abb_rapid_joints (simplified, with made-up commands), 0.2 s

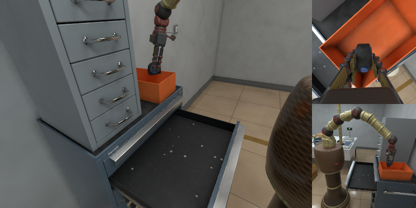R joints -28 50 12 63 16 52 -81, 694 414 364, -4 22 -97, 99 17 0, 31. Torso joints 461. Camera -155 561 606, 86 -14 -49, -19 -98 -6
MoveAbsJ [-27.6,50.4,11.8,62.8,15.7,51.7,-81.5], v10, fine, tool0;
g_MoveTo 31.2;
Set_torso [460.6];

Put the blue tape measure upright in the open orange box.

MoveAbsJ [-27.7,53.3,13.2,61.7,16.6,48.5,-82.5], v300, fine, tool0;
g_MoveTo 0.0;
